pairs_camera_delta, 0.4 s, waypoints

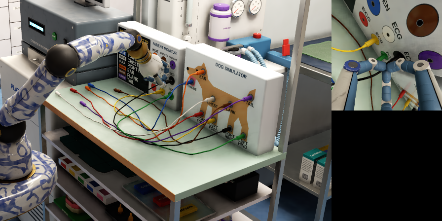R -8 -104 2045, 44 54 72, 88 -9 -47, 3, tips 0 -10 134, 7 4 131, -10 5 134. Base. Camera 842, 5 -91 -40

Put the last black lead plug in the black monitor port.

position x=+2 y=+1 z=+0 rotation rx=+0.1 ry=+0.0 rz=+0.0 grip=-2 thumb thumb_x=+0 thumb_y=+1 thumb_z=-2 index index_x=+1 index_y=+1 index_z=+1 middle middle_x=+2 middle_y=+0 middle_z=-2 | base forward=+0 left=+0 turn_left=+0.0
